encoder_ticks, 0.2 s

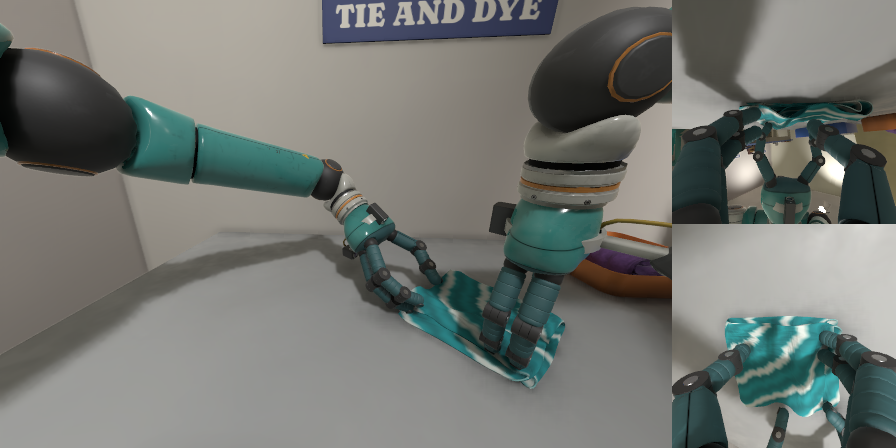R joints 103 65 -92 125 -104 76 132, 424 -178 29, 14 -10 -99, -68 72 -17, 76, tips 0 -47 145, 12 46 147, -12 46 147. L joints 91 27 -74 54 -45 74 -14, 486 -82 28, -48 -65 -59, 74 -66 13, 50, tips 0 34 145, 12 -33 147, -12 -33 146. Torso joints 428. Base. Head 6 17. Camera 195 10 208, 95 10 -29, 10 -99 0
3216,2783,1003,3465,859,2913,3550,76,0,-47,145,12,46,147,-12,46,147,3081,2357,1204,2664,1536,2893,1891,50,0,34,145,12,-33,147,-12,-33,146,428,0,0,2048,2114,2242

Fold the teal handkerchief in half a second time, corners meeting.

3227,2778,1013,3449,887,2920,3528,67,0,-43,145,12,41,147,-12,42,147,3085,2361,1209,2648,1541,2912,1879,51,0,34,145,12,-35,147,-12,-33,146,428,0,0,2048,2114,2242
